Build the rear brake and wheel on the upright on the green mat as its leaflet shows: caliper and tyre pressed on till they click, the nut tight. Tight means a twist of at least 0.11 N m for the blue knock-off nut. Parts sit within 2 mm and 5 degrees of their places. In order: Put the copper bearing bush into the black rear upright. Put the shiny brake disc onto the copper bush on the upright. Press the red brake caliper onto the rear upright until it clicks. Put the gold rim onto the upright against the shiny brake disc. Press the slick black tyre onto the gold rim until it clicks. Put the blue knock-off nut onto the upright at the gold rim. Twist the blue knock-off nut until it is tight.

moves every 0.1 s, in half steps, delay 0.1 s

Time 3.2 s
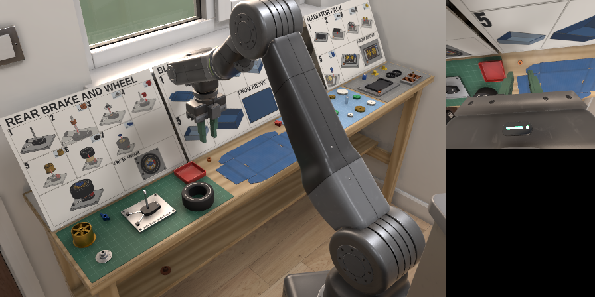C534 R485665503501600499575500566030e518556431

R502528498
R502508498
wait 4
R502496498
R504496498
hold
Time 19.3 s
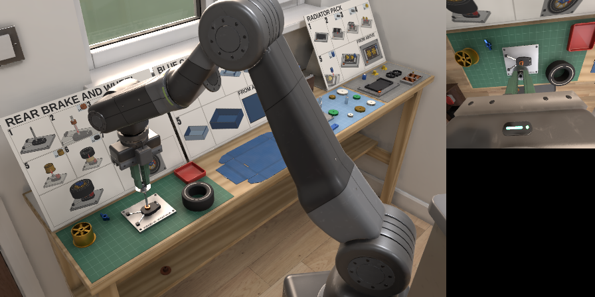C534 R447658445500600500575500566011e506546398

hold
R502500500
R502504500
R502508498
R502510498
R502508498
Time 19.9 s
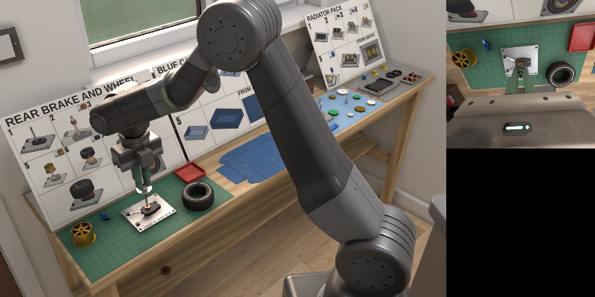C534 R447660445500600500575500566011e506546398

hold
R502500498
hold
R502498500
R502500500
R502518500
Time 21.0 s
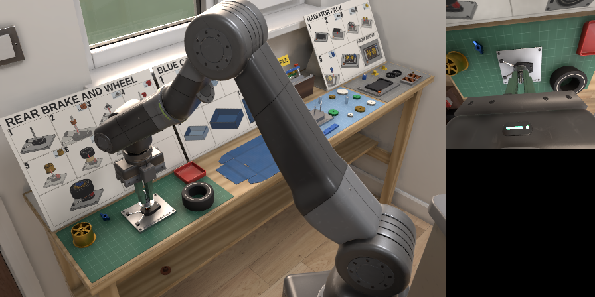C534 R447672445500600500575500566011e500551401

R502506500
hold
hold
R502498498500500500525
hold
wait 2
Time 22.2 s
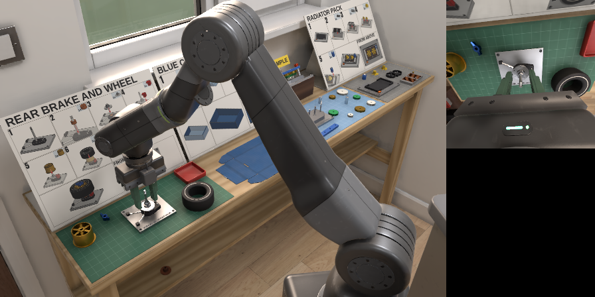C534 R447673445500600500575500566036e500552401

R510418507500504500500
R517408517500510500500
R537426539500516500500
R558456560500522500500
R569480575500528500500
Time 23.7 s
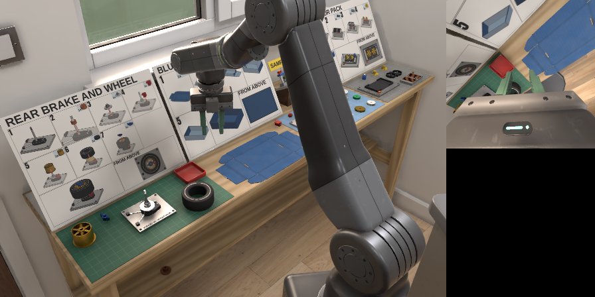C534 R493651497500600499600500504036e526548424

R574498580502532500500
R574498580500532500500
R574498580500530500500
R574498582502530500500
R572498579502530500500
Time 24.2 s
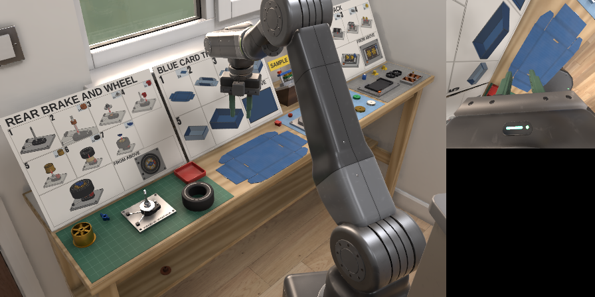C534 R513651519500600500597500474036e534555439

R572498579500530500500
R574498580500530498500
R574500580500532498500
R571506577502530500500
R561532567502526500500
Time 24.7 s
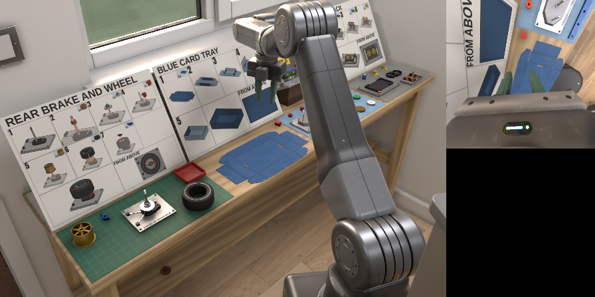C534 R533651542500600499585500447036e541569455

R548560552502522500500
R530580532500516500500
R515584515500508500500
R506570504
R502546500
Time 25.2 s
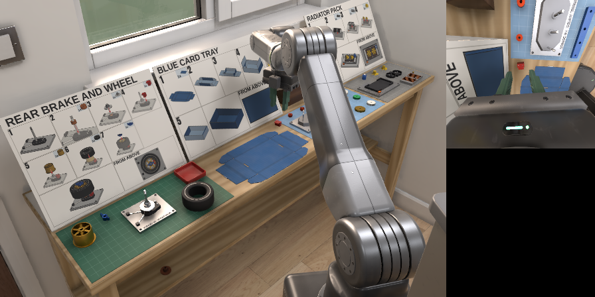C534 R543670552500600499576500435036e544584464

R500520498502500500500
R500506498
hold
hold
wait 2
R500498496
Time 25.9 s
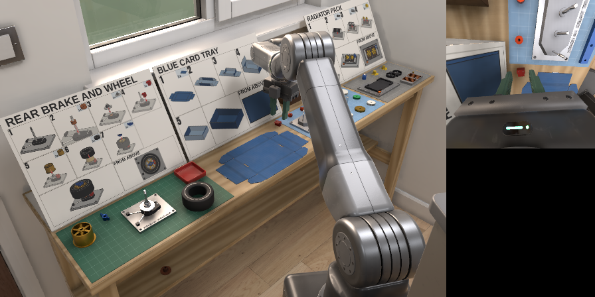C534 R543674552500600500576500435036e544585465

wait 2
R500498498
hold
R500500498
R500514498
R500530498500502500500
R500532498
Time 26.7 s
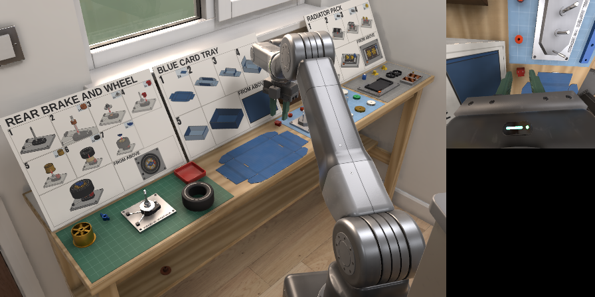C534 R543677552500600500575500434036e544586466

R500522498
R500510498
hold
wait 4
R500498500500500500464
hold
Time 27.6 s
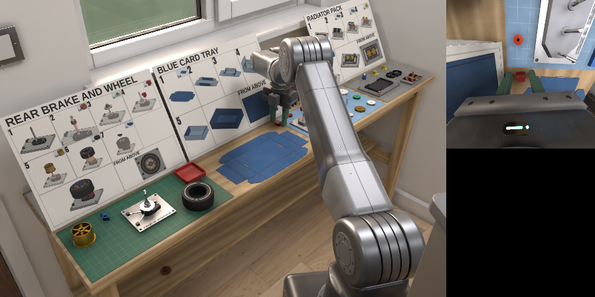C534 R542681552500600500575500434036e543587466

hold
hold
hold
hold
R502484498
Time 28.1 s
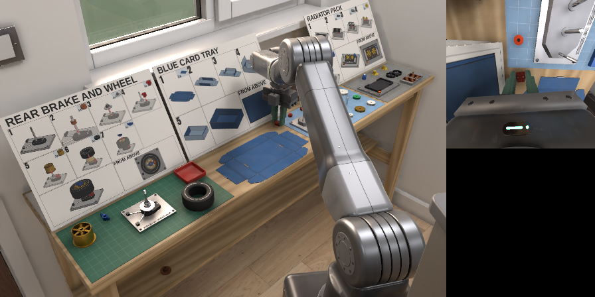C534 R542681552500600500575500434020e543587466

R502460498
R498430496
R495406492
R484400479
R469410462500502500500
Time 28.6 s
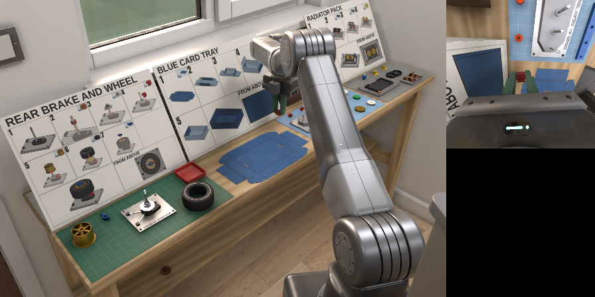C534 R542665551500600500575500434020e544578461

R452432444500504500500
R439458429
R434480421500502500500
R430494419500504500500
R430498417
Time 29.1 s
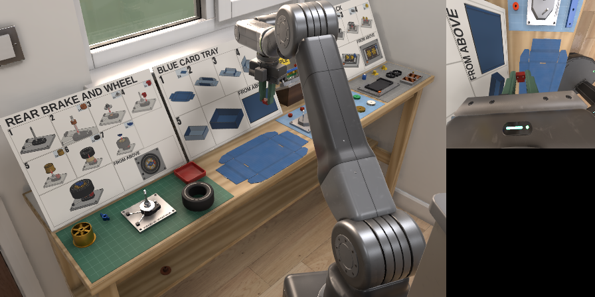C534 R528652536500600501574500432020e539563448

R430498417498502500500
R430498417498504500500
R430498419
R432498419500502500500
R432498417500504500500
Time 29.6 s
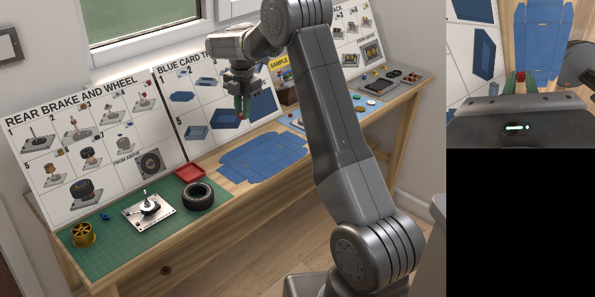C534 R506652511501600500571500430020e529550431

R430498417
R430498419500502502500
R432498419500504502500
R432498417
R432498417498502500500
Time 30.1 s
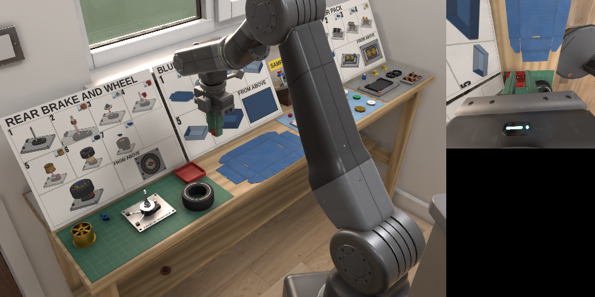C534 R487652489500600501569500428020e523545417

R430498419498504500500
R430498419
R432498417500502502500
R432500417500502502500
R432504417500502502500
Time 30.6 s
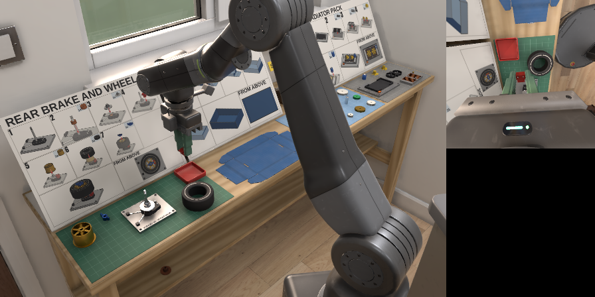C534 R467652466500600500567500426020e516543406

R437522425500502500500
R447548436
R461568453
R480574474
R495566492
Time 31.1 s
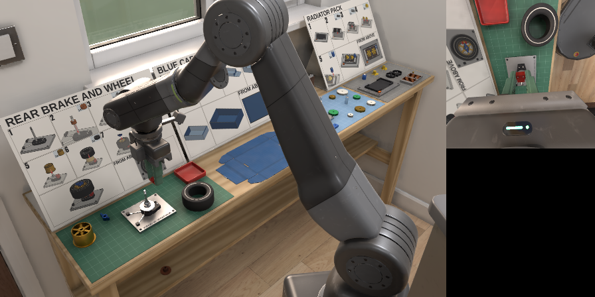C534 R452664449501600500566500425020e505548402

R500546498
R502524500
hold
R502500500
hold
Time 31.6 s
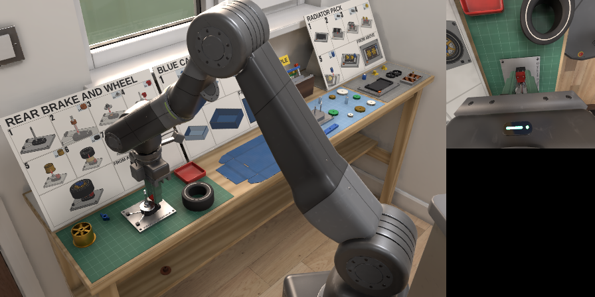C534 R452673449500600500566500425020e502551404

hold
R502498498
hold
R504498498
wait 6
R502502500
R502506500
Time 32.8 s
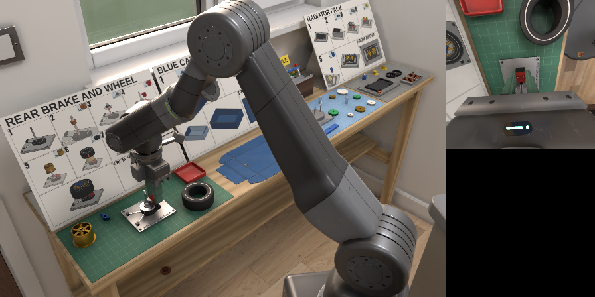C534 R452673449500600500566500425020e502551404

R502506502
R504504500
hold
R500500500
R500500500
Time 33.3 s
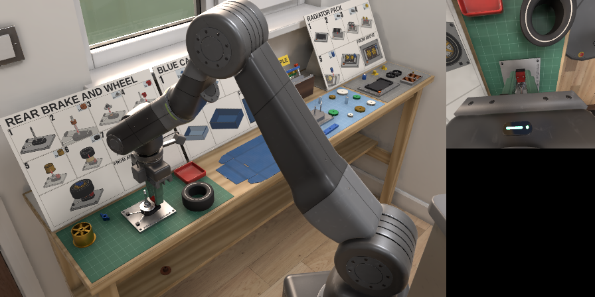C534 R452675449500600500566500425020e501552404

R500500498
hold
R502500498
R504502498
R502504500
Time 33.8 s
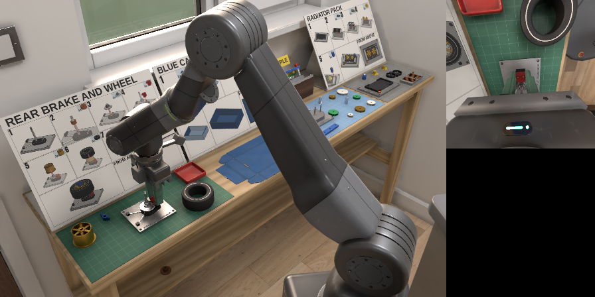C534 R452675449501600500566500425020e501552404

R502506500
R502508500
R502506498
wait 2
R502504500500502500540
R502502500500502500540
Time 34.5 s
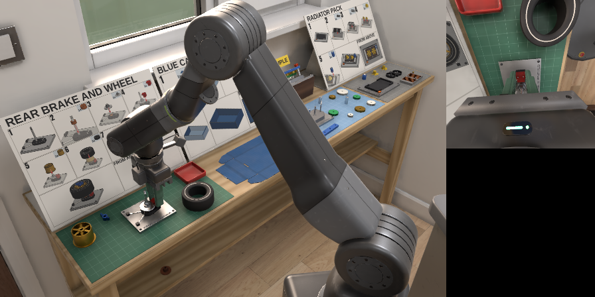C534 R452676449500600500566500425020e500553405

R502502500500500500540
R502500498500500500538
R502496498
hold
hold
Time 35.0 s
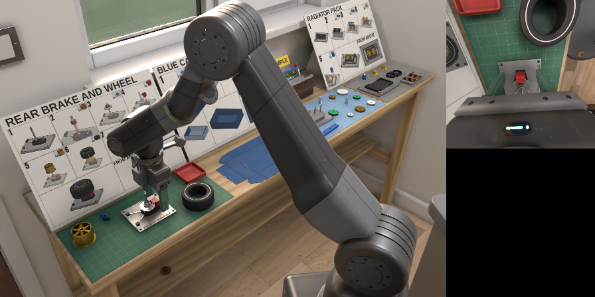C534 R452677449500600500566499425066e500553405

R500494500
R500478500
R502458498502498500500
R500436496502488500500
R492424493500474502500
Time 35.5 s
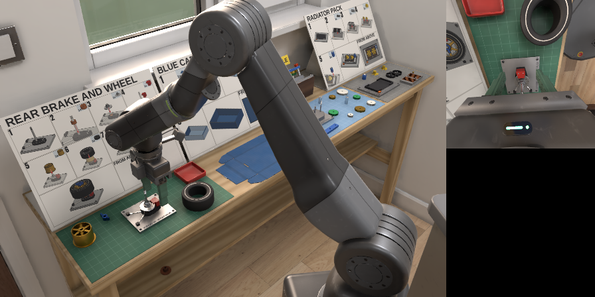C534 R452670449500600500567500426066e502550403

R473436482500456500500
R452456468500440500500
R439476459500430500500
R437488457500430500500
R437496457500430500500
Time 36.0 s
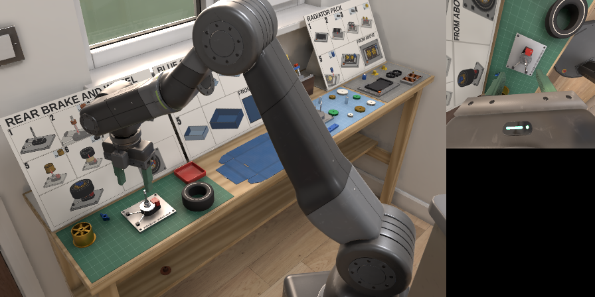C534 R440658442500600500595500469066e504547397

R435498457500430500500
R435500457498430500500
R435502457498430500500
R437508457500430500500
R439516457500432500500
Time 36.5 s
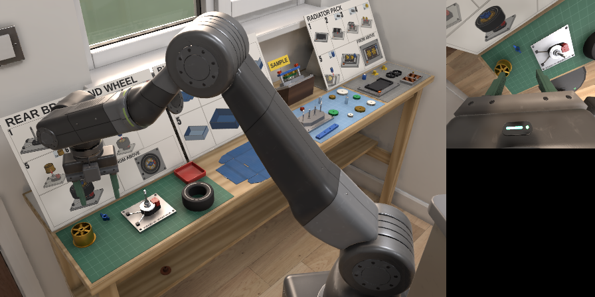C534 R420658429501600500591499541066e492555391

R448532464500448502500
R460548473500466502500
R479546486500482502500
R494536496
R502518500
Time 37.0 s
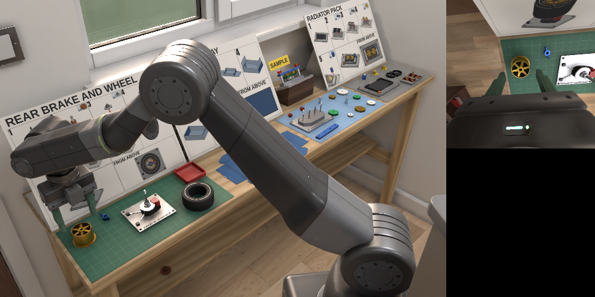C534 R411669423500600500575500566066e483563389

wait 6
R500498500
hold
R502500500
hold
R502510500
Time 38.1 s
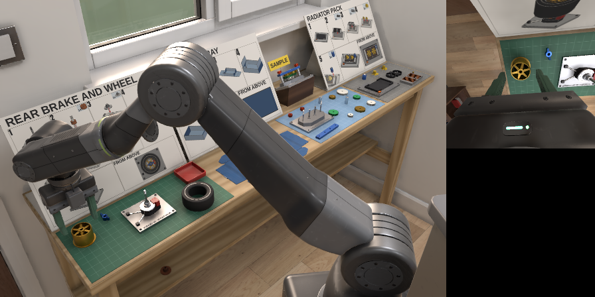C534 R411670423500600500575500566066e483563390

R502532500
R502542500
R502536500
R502522500500500500500
hold
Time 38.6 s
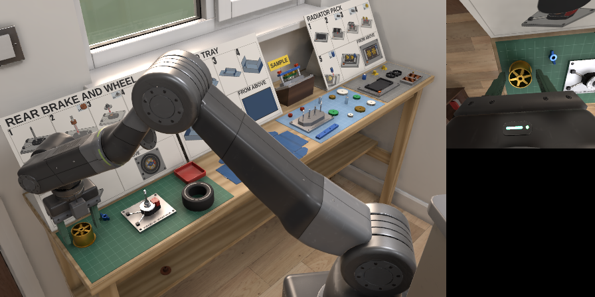C534 R411678423500600500575500566066e480567390

hold
R502498498
hold
R500498500500500500460
R500498500500500500460
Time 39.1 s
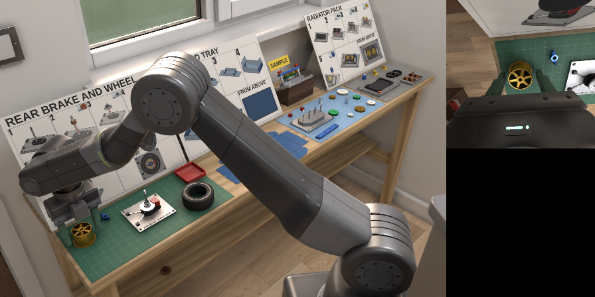C534 R411679423500600500575500566066e480567390

R502500500500500500460
hold
hold
R502498498500500500460
R502498498500500500490
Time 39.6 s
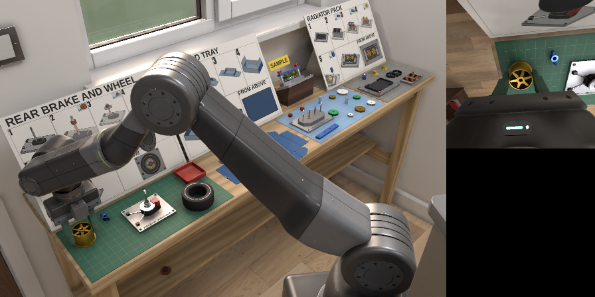C534 R411679423500600500575500566047e480568390

R502498500500500500490
R502484500500500500490
R502462500
R506438502500504500500
R516418507500508500500
R531412518500510500500
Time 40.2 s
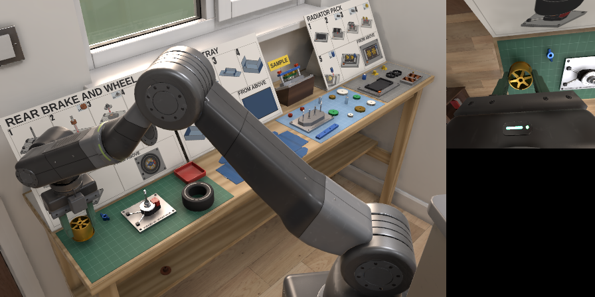C534 R412669424500600500577500564047e485561390

R550422530500510500500
R565444539500510500500
R579470546500510500500
R585490550500512500500
R587498550500512500500
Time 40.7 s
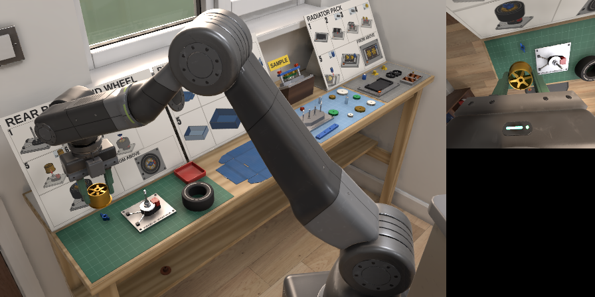C534 R426654432500600500582500557047e497551392

R581502546500508498500
R569506541500504498500
R550512530
R529516516
R512514505
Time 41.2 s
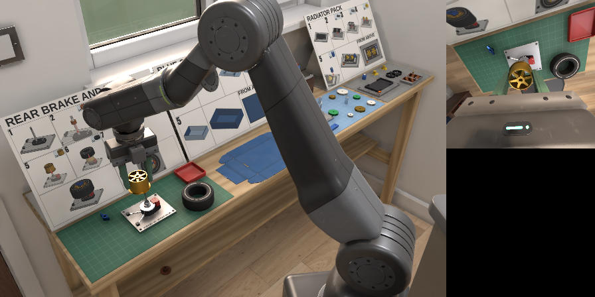C534 R445656444500600499585500552047e506546397

R504506500
hold
hold
R502502498
R502506498
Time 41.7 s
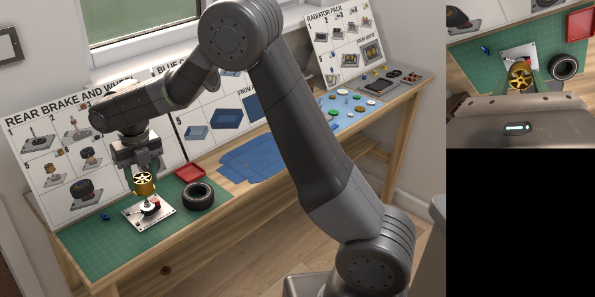C534 R447658445500600500585500552047e506546398

R502508498
R502508500
R502510500
R502510500
R502506498
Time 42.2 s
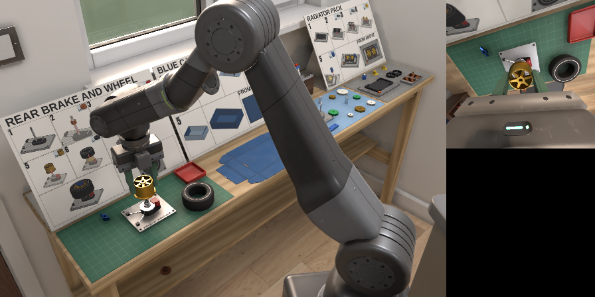C534 R447661445500600500585500552047e505547399

hold
hold
hold
R502516500
R502532500
R502532500
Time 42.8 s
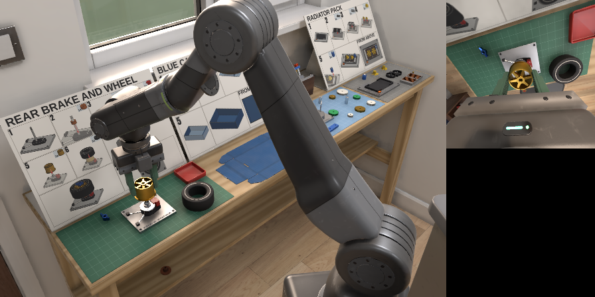C534 R447664445500600500585500552047e503549400

R502522498
R502516498
R502512500
R502506500
hold
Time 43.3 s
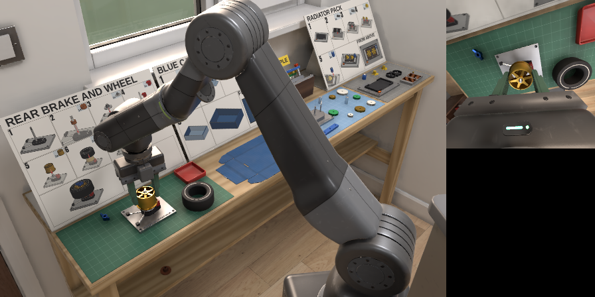C534 R447670445500600500585500552047e501550401

hold
R502498498502500500540
R502498498502500500540
R502498500500500500540
R502498500500500500540
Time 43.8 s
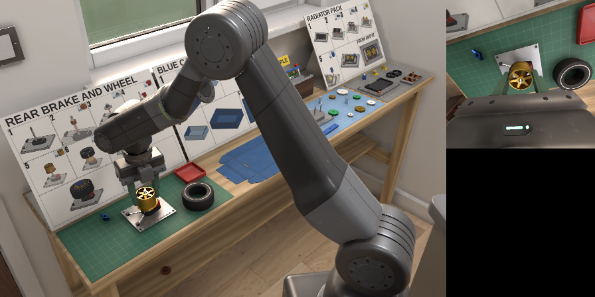C534 R447670445500600500585500552047e501550400

R502498498500500500540
R500498498500500500536
hold
hold
R502496500
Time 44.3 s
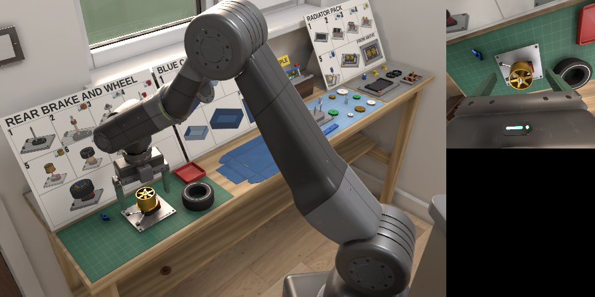C534 R447670445500600500585500552106e501551401

R504478500
R508456501500498502500
R529446508500494502500
R555448518500490500500
R576462526500488500500
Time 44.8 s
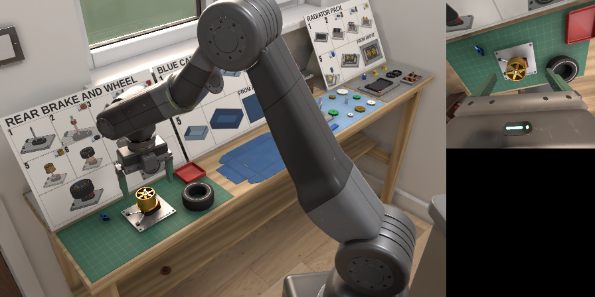C534 R451661446500600500584500555106e506546399

R586482528500488500500
R590502531500486498500
R588516528500486498500
R570534523500490500500
R549550516
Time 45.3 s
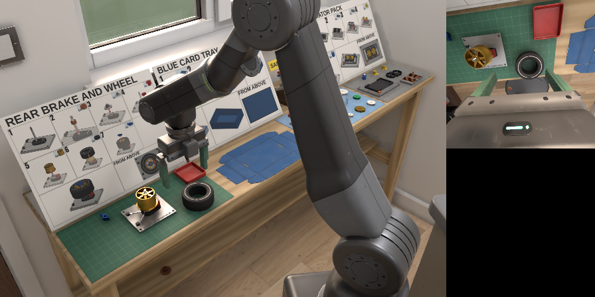C534 R475662455499600500576500565106e519540403

R525548508500498498500
R510534503
R502516498
R502504498
hold
